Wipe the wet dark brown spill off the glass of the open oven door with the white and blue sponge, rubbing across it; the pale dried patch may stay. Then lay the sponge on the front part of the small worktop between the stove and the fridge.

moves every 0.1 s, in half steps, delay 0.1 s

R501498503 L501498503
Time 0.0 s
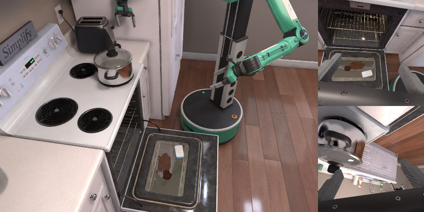C543 R439690657519566427582531549110e490601653 L566706518428564527532497595110e680667560

R490498501503502502500
R473496494509502508500
R454492486516504513500
R440490482521506516500
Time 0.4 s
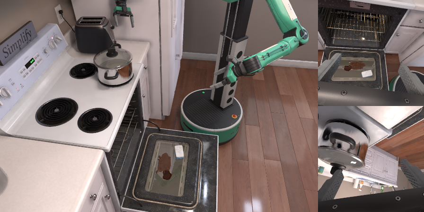C543 R435690656516570430581532550110e491601652 L566706518428564527532497595110e680667560

R433488482523508520500
R435490483523506520500
R447492486518506517500
R461492491514504512500e506498494
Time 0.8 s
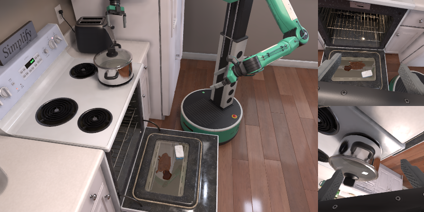C543 R421688652503582442579534551110e494600649 L566706517428564527532496595110e680667560

R476494496507504507500
R490496501502502504500
hold
hold
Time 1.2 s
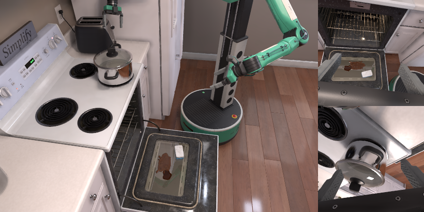C543 R416687650498584446578535551110e495600648 L566706518428564527532497595110e680667560

hold
hold
R501498506
R502498508
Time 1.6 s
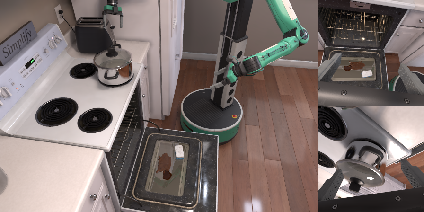C543 R417687650498584446578535551110e495600648 L566706518428564527532497595110e680667560

hold
hold
hold
hold
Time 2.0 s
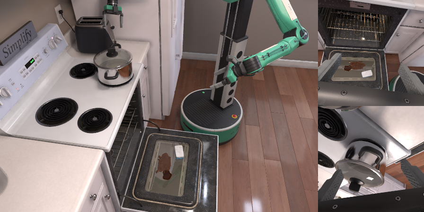C543 R417687651498584446578535551110e495600648 L566706518428564527532497595110e680667560

Re510536492
R501498503e525570483
Re526584486
Re523582494
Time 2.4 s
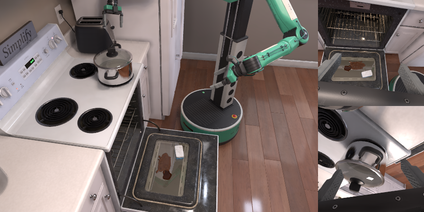C543 R417687651498584446578535551110e497606646 L566706518428564527532497595110e680667560

R501500503e522582500
Re520580506
R501500503e518580512
Re517578518
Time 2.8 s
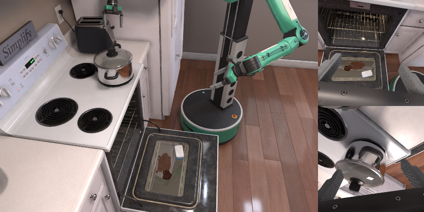C543 R416687651498585447578534552110e502623645 L566706518428564527532497595110e680667560

R501498503e515576524
Re512574529
Re511572534
R501500503e508568539
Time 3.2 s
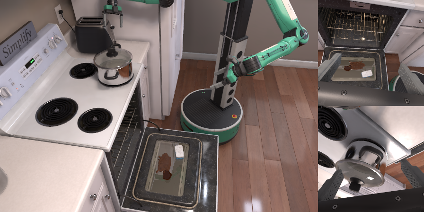C543 R416687651498585447579534551110e506640650 L566706518428564527532497595110e680667560

Re505566544
Re504564548
R503498502e501552546
Re500528529
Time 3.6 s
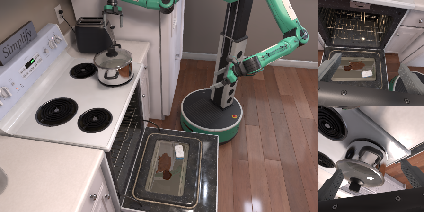C543 R416687651498585447579534551110e508654658 L566706518428564527532497595110e680667560

hold
hold
R503498507504494505500 L494500513490512501500
R507496514508490510500 L486504524479524503500
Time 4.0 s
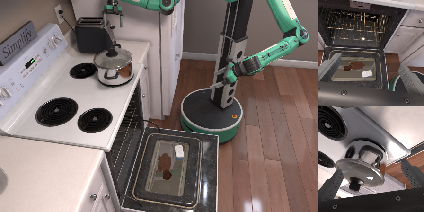C543 R417687651498585447578535552110e508658662 L566706518428564527533497594110e680667560

R512496522513488513500 L481508533471536504500
R514496526516486516500 L477510538465544506500
R514494526518484517500 L475508538462548506500
R514494526518482519500 L475508538462550506500
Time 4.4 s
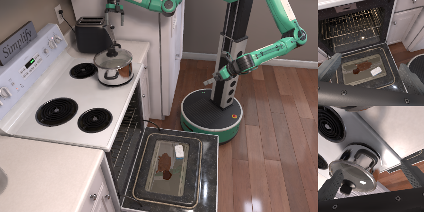C543 R419686655493589456569536563110e511661663 L562708524434569532558519579110e677667558

R514492526518482519500 L476508539462550506500
R516492527519482518500 L477508538464550507500
R516492527519482518500 L478506536466552508500
R514492529518482519500 L480506534466552508500
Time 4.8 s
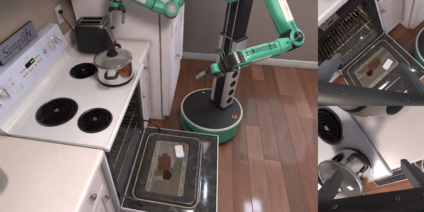C543 R422685660486594468554535576110e516667665 L556710532444575535580540544110e672667555

R517494525518482519500 L481504533466552508500
R519492522519482518500 L481504533466554508500
R521492519519480515500 L482502531467554507500
R525492517519480515500 L483502529468552508497
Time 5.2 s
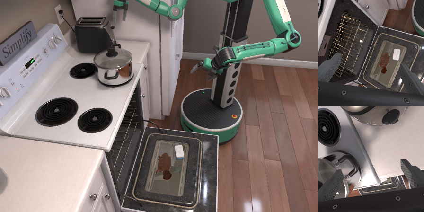C543 R426683665476595479539529587110e521673669 L552712538453581536586550498110e666666551

R530494513517478514500 L482500527468552508500
R532494509518478512500 L485500526468554508500
R533494508518478512500 L485498523468556508500
R534496506518478512500 L485498523471556507500
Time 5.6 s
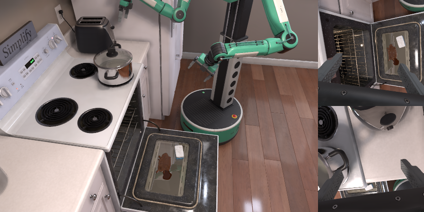C543 R432682667469594488521519596110e528679673 L548712543463587533574549454107e660665547

R534494506518478512500 L486496522472556506500
R534494506518478512500e523530537 L487496520472554506500
R537496505518476512500e518534555 L485494519472554506500
R541498503519476511500e521530552 L485494519472556506500
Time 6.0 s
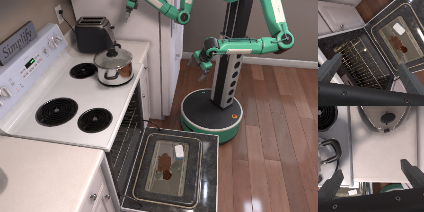C543 R439681667462592496504506600110e534685679 L545712547472592528545538419107e653664544

R547500502518476509500 L486492517473558504500
R550502500517476507500 L487492516473556504500
R553504499517474507500 L488492511474556502500
R556506499517474507500 L488490511473558501497
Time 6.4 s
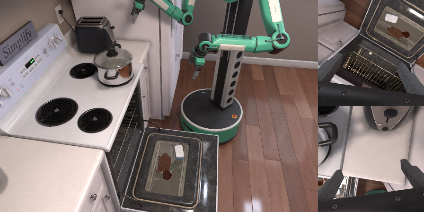C543 R449681667456590501485492599110e541691689 L542711550479596520505521402107e647662541

R559508498517474507500 L488488511474558499500
R560508499517474504500 L486486510474558499500
R565512500515474503500 L487486508475556498500
R571516502516472501500 L487484508475556498500
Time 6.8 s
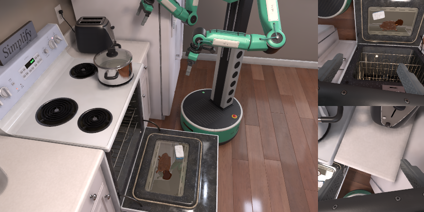C543 R462683666452588503467478592110e550695697 L539709552486599508462502407104e639659538

R579518504517472499500 L488484507476558496500
R582522507516472498500 L488482507476558493500
R587526507514474497500 L488480504476556493500
R590530509515474496500e570502546 L486480503474556492500
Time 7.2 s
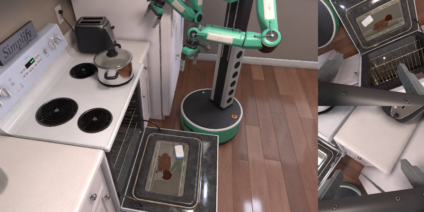C543 R479688666451587504449468580110e562698708 L536706553491599495427490433104e632656535

R589534514513476494500e574498547 L487478501475558491500
R588536515512478493500 L489476502476556489497
R586538519510480492500 L489476502474556488500
R584540522508482491500 L486474503474556485500
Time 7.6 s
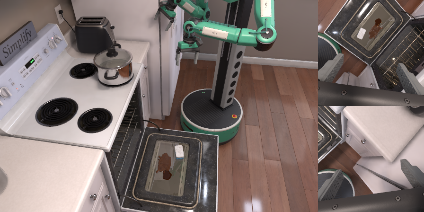C543 R498695668454588504435462566110e577698720 L533701552493598481405487472101e625652533

R578540523508484491500 L487474501474552485500
R569536522507486493500 L488474499477546485500
R551526517506490494500 L492480502483536489500
R536518512503492495500 L494484501488526492500
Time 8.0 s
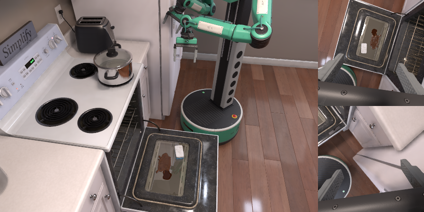C543 R514704672458591505426463555110e590694734 L530696552494594466401497510101e618647531

R518510505 L499492502493514496500
hold
R501500503
hold
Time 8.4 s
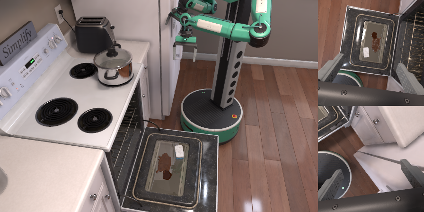C543 R517706673459591505424463553110e593693737 L530695552493593463402500519101e616645530

hold
R501498503
L502496504
hold
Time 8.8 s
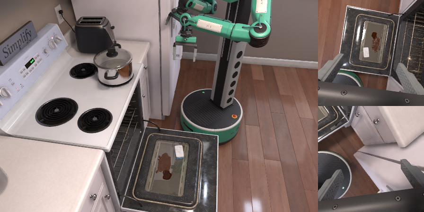C543 R517706673459591505424463553110e593693738 L530695552493593463402500519101e616645530

hold
hold
R501500503
R501506503e498508496 L501504503e497506501
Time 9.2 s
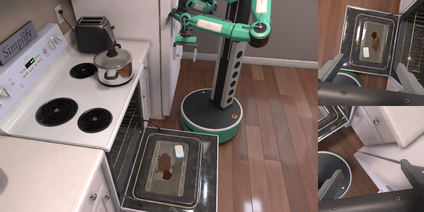C543 R517706673459591505424463553110e593693737 L530695552493593463402500519101e616645530

R501512503e498516496 L501512503e497514501
R501520503e496524495 L502518504e499522502
R501526503e497528498 L501524503e499528502
R501532503e497536498 L501532503e499534502
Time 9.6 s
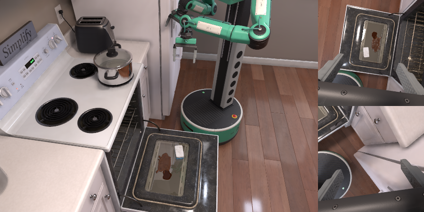C543 R517709673459591505424463553110e593696737 L530698552493593463402500519101e616647530

R502538501e498542496 L501538503e497540501
R502544501e498544496 L501544503e499544502
R501550503e499542502 L501548503e499546502
R502550504e499542502 L502548504e501546503
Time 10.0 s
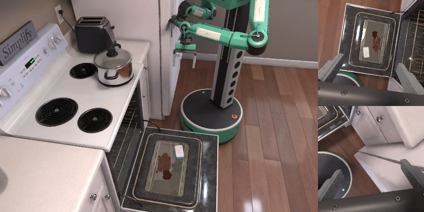C543 R517718673459591505424463553110e593704737 L530708552493593463402500519101e616656530

R502548504e498544499 L502546504e500546500
R501544503e498546496 L501544503e500544500
R501542503e498544496 L502542501e500544500
R501540503e498544496 L501540503e499542502
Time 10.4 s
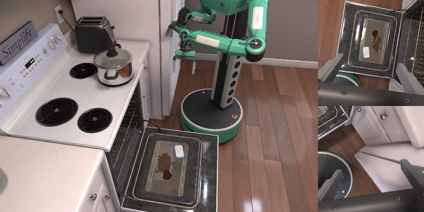C543 R517729673459591505424463553110e593713738 L530718552493593463402500519101e616666531

R501542503e498544496 L501540503e499542502
R501542503e497544498 L501540503e499544502
R502540501e498544496 L501538503e500542500
R502540501e498544496 L501540503e500542500
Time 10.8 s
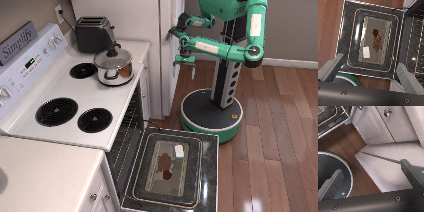C543 R517738673459591505424463553110e593722738 L530727552493593463402500519101e616675531

R501544503e498544499 L502544501e500544500
R501544503e497544498 L502542501e500544500
R501544503e498544499 L501542503e499544502
R501540503e498544496 L501540503e497542501
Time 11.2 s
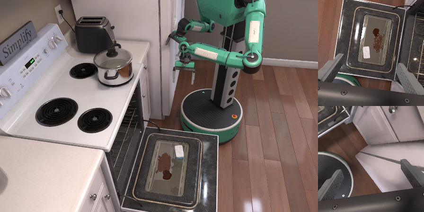C543 R517748673459591505424463553110e593732738 L530737552493593463402500519101e616684531

R501540503e498544496 L501538503e498542499
R502542501e498544496 L501540503e500542500
R502542501e498544496 L501540503e499544502
R501542503e498544499 L501544503e499544502
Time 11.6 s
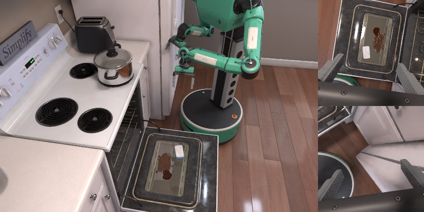C543 R517757673459591505424463553110e593741738 L530746552493593463402500519101e616693531

R501540503e497544498 L501540503e500542500
R501542503e497544498 L502540501e500544500
R502544501e499544497 L502542501e500544500
R502542501e498544496 L502540501e500542500
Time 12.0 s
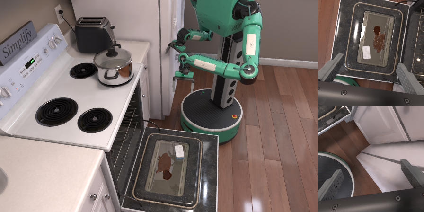C543 R517766673459591505424463553110e593750738 L530755552493593463402500519101e616703531

R501540503e498544496 L501540503e497542501
R501540503e497544498 L501540503e499544502
R501542503e498544496 L501540503e499544502
R501542503e498544496 L501540503e500542500
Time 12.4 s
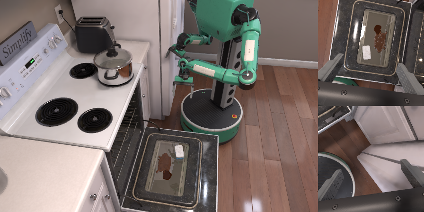C543 R517775673459591505424463553110e593760738 L530764552493593463402500519101e616712531

R502544501e498544496 L501542503e500544500
R502542501e497544498 L502542501e500544500
R501542503e497544498 L502542501e500544500
R501542503e498544496 L501542503e499544502
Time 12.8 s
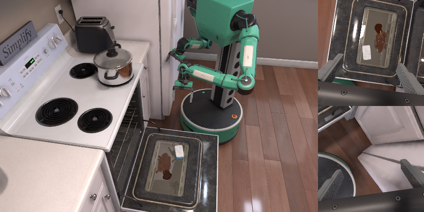C543 R517784673459591505424463553110e593769738 L530774552493593463402500519101e616722531

R501544503e499544497 L499542502e499544502
R502542501e498544496 L499540502e499542502
R502538501e496544495 L502536501e498542499
R501530503e496546492 L502530501e498540499
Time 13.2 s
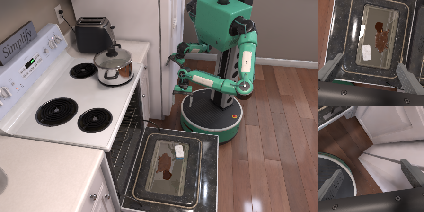C543 R517794673459591505424463553110e593778738 L530783552493593463402500519101e616731531

R501524503e496536492 L502522501e498530499
R500518500e496522495 L501516503e498520499
R500510500500500500500e497510498 L501508503e499510502
hold
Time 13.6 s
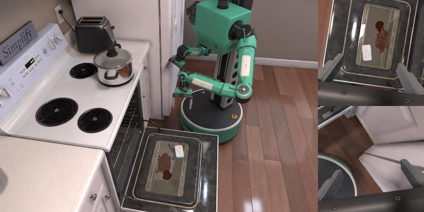C543 R517799673459591505424463553110e593786737 L530788552493593463402500519101e616738530

hold
hold
R501502503 L500502500
R501508503e498508499 L500506500e500508500
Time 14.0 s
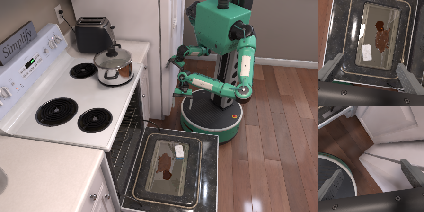C543 R517799673460591505424463553110e593786737 L530788552493593463402500519101e616738530

R501514503e499518497 L501514503e498516499
R502522501e498524496 L501520503e498524499
R500528500e497530498 L501526503e500530500
R499534502e497536498 L502534501e500536500
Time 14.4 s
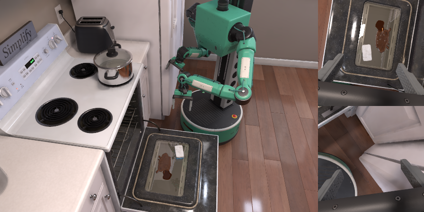C543 R517803673460591505423463553110e593789737 L530792552493593463402500519101e616741530

R501540503e498542499 L502540501e500542500
R502546501e500544500 L500544500e499544502
R502552501e502542501 L501550503e499548502
R501552503e502542501 L501552503e501546503
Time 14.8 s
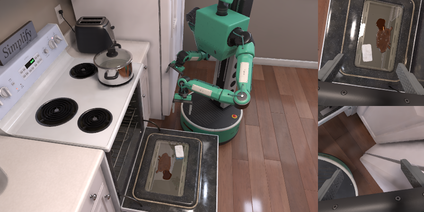C543 R517812673459591505424463553110e593798738 L530801552493593463402500519101e616750530

R501548503e500542500 L501548503e499546502
R502542501e498544499 L501542503e499544502
R502540501e497544498 L501538503e500542500
R499540502e498544499 L502538501e500542500
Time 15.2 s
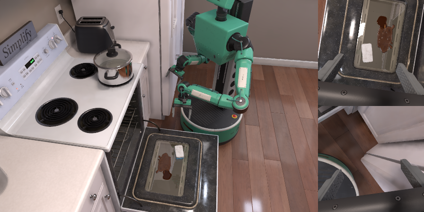C543 R517823673460591505424463553110e593807738 L530812552493593463402500519101e616759531

R499542502e499542497 L500540500e500542500
R502540501e499542497 L500540500e500542500
R502542501e498542499 L501540503e499542502
R501540503e498542499 L501538503e500542500
